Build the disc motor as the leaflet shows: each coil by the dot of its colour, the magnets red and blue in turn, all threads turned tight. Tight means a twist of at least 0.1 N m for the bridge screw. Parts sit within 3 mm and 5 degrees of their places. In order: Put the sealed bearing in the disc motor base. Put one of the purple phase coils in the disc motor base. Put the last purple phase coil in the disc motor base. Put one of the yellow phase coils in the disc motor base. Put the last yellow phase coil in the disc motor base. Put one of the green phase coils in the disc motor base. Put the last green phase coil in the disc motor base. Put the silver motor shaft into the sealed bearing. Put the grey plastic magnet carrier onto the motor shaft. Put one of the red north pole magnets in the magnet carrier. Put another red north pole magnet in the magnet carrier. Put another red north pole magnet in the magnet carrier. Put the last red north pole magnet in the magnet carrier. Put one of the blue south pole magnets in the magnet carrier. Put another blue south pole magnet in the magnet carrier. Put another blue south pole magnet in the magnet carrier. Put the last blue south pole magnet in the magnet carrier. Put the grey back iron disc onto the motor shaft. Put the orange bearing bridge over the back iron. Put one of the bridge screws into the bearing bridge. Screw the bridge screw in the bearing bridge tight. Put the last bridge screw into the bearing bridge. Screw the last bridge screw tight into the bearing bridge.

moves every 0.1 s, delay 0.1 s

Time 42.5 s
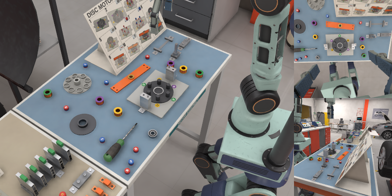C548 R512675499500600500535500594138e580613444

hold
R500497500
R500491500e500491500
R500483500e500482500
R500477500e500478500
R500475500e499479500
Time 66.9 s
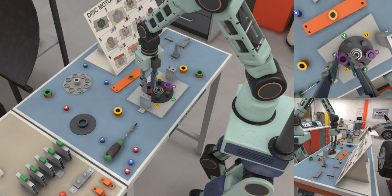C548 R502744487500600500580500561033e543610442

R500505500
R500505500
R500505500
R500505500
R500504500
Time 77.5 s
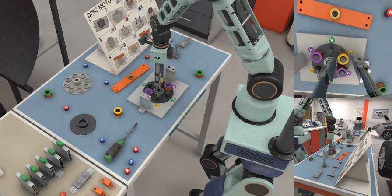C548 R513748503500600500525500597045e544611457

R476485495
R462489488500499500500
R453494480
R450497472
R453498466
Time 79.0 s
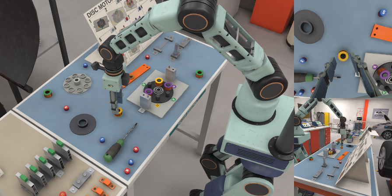C548 R472746463501600500523500597045e531619434

R500505501
R500510501
R500512501
R500510500500499501500
R500508500
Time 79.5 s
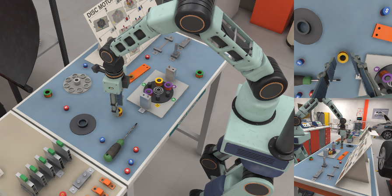C548 R472750464501600500523500597045e530620435

R500506500500500500500
hold
hold
hold
R500500500500500500480
hold
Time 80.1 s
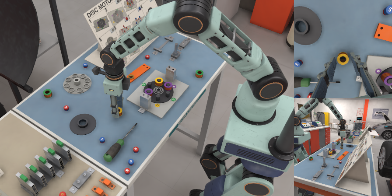C548 R472752464500600500522500597045e529622435

hold
hold
hold
hold
hold
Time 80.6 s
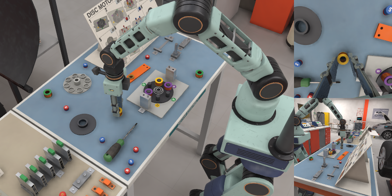C548 R472752464500600500522500597033e529622435

hold
R500492500
R500484500
R501477500
R502471501
R507466503
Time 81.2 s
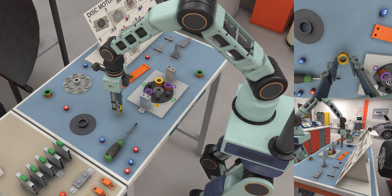C548 R472746464500600500522500597033e532618435

R514463506
R527467511
R538474516
R546484520
R550494521500499499500
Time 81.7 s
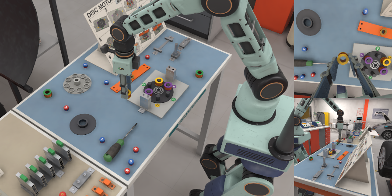C548 R483728469499600500522500597033e547607437

R550505522e524489507
R548513521
R537523515
R524529511
R511528505500499499500
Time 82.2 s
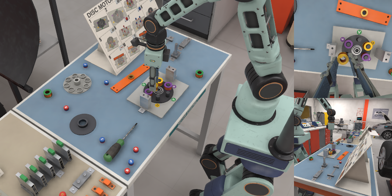C548 R509732479499600500522501598033e559601441

R504521502
R501511500
hold
R500499500
hold
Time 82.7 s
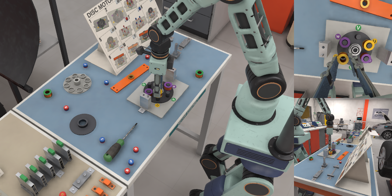C548 R512742480500600500521500598033e553604444

hold
hold
R500501500
R500503500
R500505500
R500505500
